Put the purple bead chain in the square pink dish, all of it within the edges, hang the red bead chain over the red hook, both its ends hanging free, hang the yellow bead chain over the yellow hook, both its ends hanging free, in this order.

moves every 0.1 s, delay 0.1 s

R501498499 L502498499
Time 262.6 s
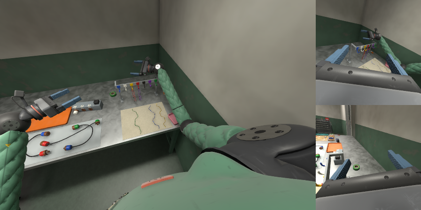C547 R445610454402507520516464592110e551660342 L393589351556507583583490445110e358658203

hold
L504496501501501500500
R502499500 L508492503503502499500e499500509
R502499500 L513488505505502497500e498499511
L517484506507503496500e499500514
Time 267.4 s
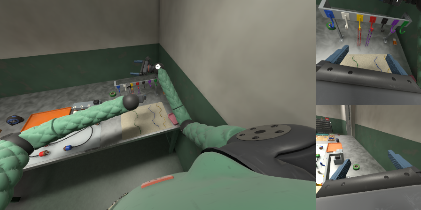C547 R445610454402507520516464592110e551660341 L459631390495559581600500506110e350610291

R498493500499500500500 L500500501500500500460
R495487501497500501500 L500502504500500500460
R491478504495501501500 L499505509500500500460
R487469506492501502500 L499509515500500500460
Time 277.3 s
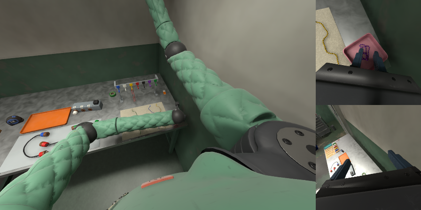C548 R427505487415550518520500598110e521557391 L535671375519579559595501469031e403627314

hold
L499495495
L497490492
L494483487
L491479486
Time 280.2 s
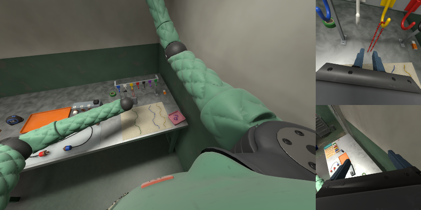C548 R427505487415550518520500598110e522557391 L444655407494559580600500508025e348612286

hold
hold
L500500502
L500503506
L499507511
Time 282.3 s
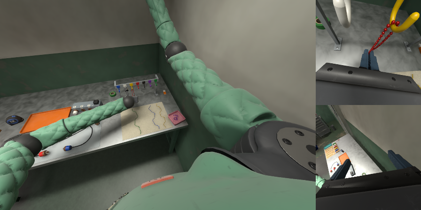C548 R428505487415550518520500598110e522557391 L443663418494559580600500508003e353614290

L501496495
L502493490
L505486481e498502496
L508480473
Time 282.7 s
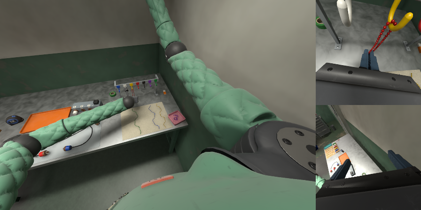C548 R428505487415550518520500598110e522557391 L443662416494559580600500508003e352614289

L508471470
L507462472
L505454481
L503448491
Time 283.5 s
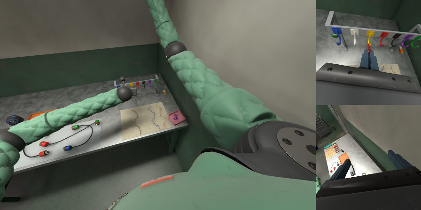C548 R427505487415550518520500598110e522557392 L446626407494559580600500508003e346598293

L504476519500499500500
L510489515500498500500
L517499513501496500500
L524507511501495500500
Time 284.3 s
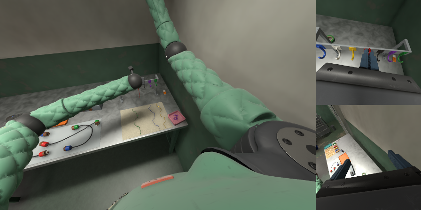C548 R428505487415550518520500598110e521557391 L460623420488560579599500515003e362598308

L511524500
L503530498
L500535497
L499537497
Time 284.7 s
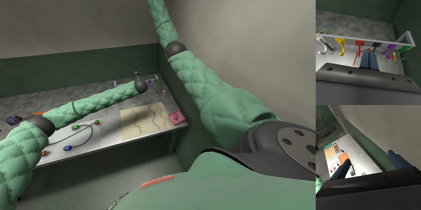C548 R427505487415550518520500598110e521557391 L464635420488560579599500515003e366605307

L498537497
L497537497
L496535497
L496532497
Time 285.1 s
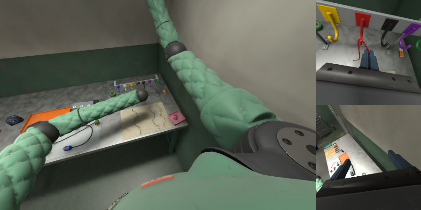C548 R427505487415550518520500598110e521557391 L464652420488560579599500515003e367613303

L497524498
L498515498
L499506499
hold
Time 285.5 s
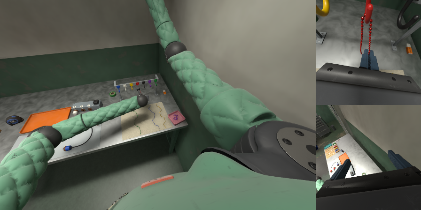C548 R427505487415550518520500598110e521557391 L463662419488560579599500515003e368617301

hold
hold
L499498498
L499498498500500500519
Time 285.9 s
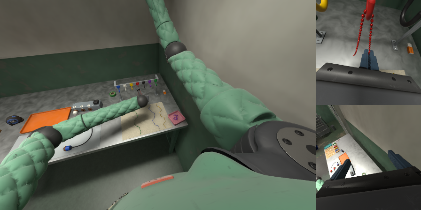C548 R427505487415550518520500598110e521557391 L463662419488560579599500515003e368617301

hold
hold
hold
hold
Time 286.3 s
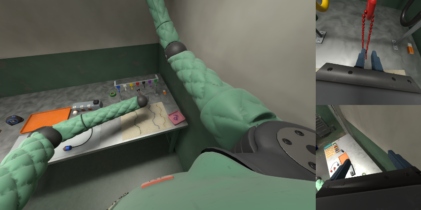C548 R427505487415550518520500598110e521557391 L462662419488560579599500515022e368617301

hold
hold
hold
hold
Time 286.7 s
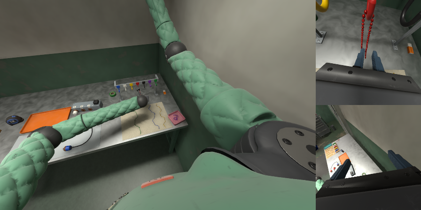C548 R427505487415550518520500598110e521557391 L462662419488560579599500515022e368617301

hold
hold
hold
hold
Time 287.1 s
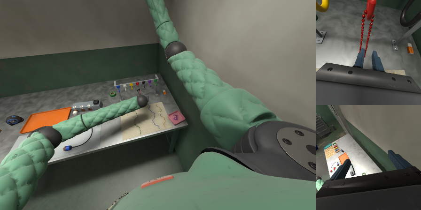C548 R427505487415550518520500598110e521557391 L462662419488560579599500515022e368617301

hold
hold
hold
hold
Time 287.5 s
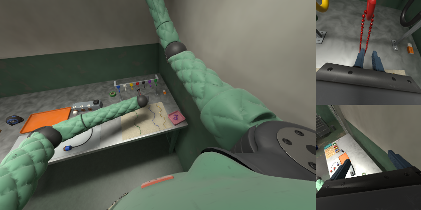C548 R427505487415550518520500598110e521557391 L462662419488560579599500515022e368617301

hold
hold
hold
hold
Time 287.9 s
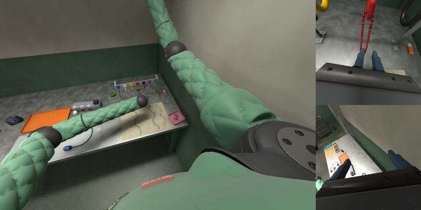C548 R427505487415550518520500598110e521557391 L462662419488560579599500515022e368617301

hold
hold
hold
hold
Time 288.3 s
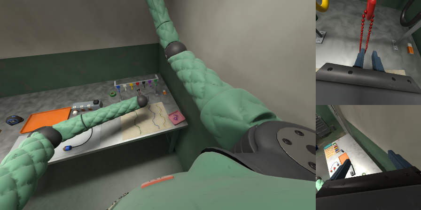C548 R427505487415550518520500598110e521557391 L462662419488560579599500515022e368617301

hold
hold
hold
hold
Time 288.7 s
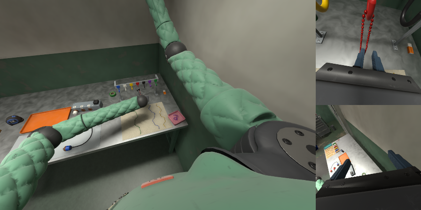C548 R427505487415550518520500598110e521557391 L462662419488560579599500515022e368617301

hold
hold
hold
hold
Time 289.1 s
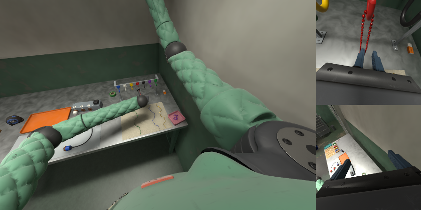C548 R427505487415550518520500598110e521557391 L462662419488560579599500515022e368617301

hold
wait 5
L501497495
L503495489
L506493479
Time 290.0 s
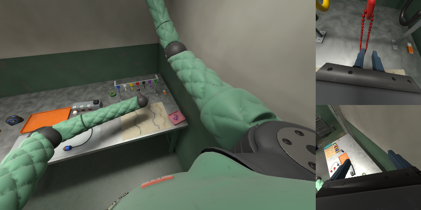C548 R427505487415550518520500598110e521557391 L463661417488560579599500515022e367617301

L510492470500501500500
L517494462500504500500
L524497459500507500500
L529501458500510500500
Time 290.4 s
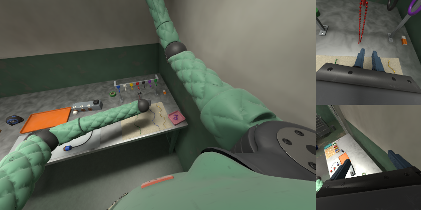C548 R427505487415550518520500598110e521557391 L470659402493560580600500509022e364619298

L531504460499512500500
L533506460499513500500
L534506460500514500500
L533506460499514500500
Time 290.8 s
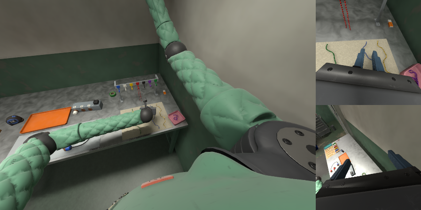C548 R427505487415550518520500598110e521557391 L484662385508560580599500490022e364621295

L534506459499514500500
L534506459499513500500
L532506462499513500500
L528505466500511500500
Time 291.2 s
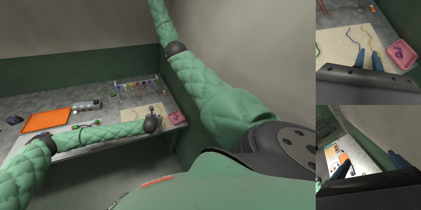C547 R427505487415550518520500598110e521557392 L499665368524561575595500470022e366623295

L522504472500509500500
L515502480499507500500e501503499
L509500488499504500500e500502499
L504499494500502500500e499500500
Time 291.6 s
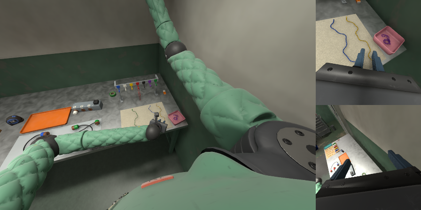C547 R427505488415550518520500598110e521557392 L506667360531562572592500461022e367625295

L502499497e498498500
Le498498500
hold
hold
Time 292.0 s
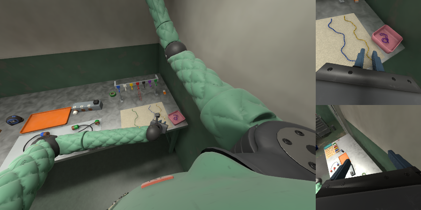C547 R427505488415550518520500598110e521557392 L507667359531562572592500460022e367625295

hold
L501502501
L502506504
L504512507
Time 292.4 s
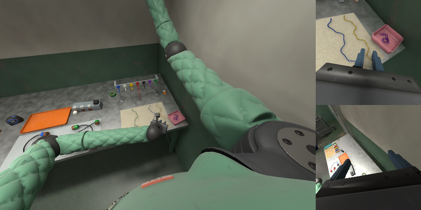C547 R427505488415550518520500598110e521557392 L507668360531562572592500460022e368626295

L505517510500500499500
L504516508
L502513504
L501509501
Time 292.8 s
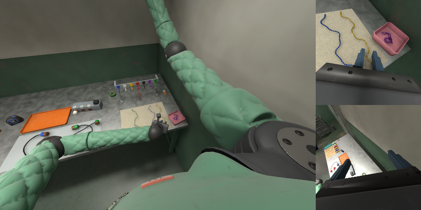C548 R427505488415550518520500598110e521557391 L509675364532562572592499460022e371629295

L500506499
L499502499
L499500499
hold
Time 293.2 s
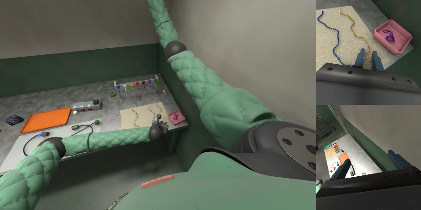C547 R427505488415550518520500598110e521557392 L509677364532561572592499460022e371630294

L500499498500500500478
hold
hold
hold
hold
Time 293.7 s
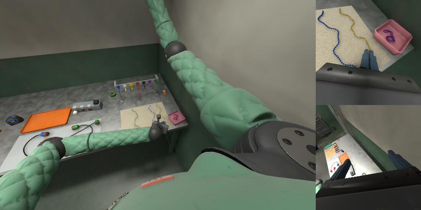C547 R427505488415550518520500598110e521557392 L509677364532562572592500460002e371630294

hold
L500495501
L500490503
L499482507501499500500
L498473511
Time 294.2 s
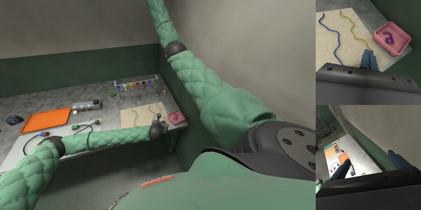C548 R427505488415550518520500598110e521557392 L509674366531561573592500460002e371628296

L497464515500499500500
L497457518500498500500
L497454520
L497451521501498500500
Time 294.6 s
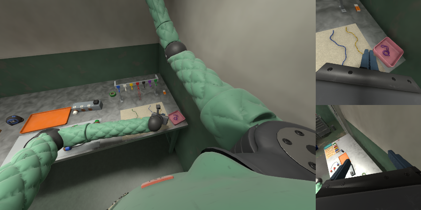C548 R427505487415550518520500598110e521557392 L508657374530561573593500462002e370617303

L496450521
L496449522500498500500
L496450522e499472515
L496450522501498500500
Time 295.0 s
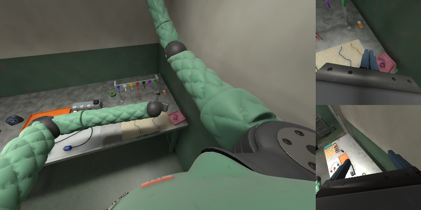C548 R427505487415550518520500598110e521557391 L506635384528561574594500465002e370604311

L494450522
L490452522501498500500
L483458521501497499500
L476466518500496499500
